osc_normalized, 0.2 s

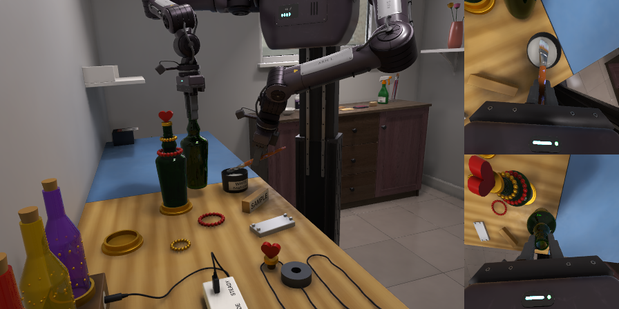R 330 -289 267, 1 0 -100, -54 -84 0, 26. L 245 -113 108, -13 -35 -93, -96 -18 20, 10. Base. Camera 1203 327 429, -84 -47 -27, -47 88 -6

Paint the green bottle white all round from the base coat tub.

[0.000, 0.000, 0.000, 0.000, 0.000, 0.000, 1.00, -0.004, 0.030, 0.032, -0.124, -0.016, 0.050, 1.00, 0.000, 0.000, 0.000]
